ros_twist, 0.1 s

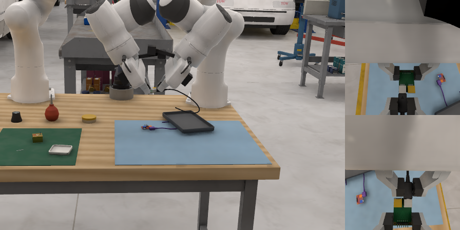R 562 101 1050, 0 54 -84, 100 -1 0, 24. L 570 147 1061, -4 -61 -79, -100 1 4, 11. Camera 1999 95 1425, -95 6 -30, 5 100 4

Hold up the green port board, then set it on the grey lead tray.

right_twist: {linear: {x: 0.000, y: 0.000, z: 0.000}, angular: {x: 0.00, y: 0.00, z: 0.00}}
right_gripper: {position: 0.000}
left_twist: {linear: {x: 0.002, y: 0.043, z: 0.013}, angular: {x: 0.03, y: 0.00, z: 0.02}}
left_gripper: {position: 0.000}
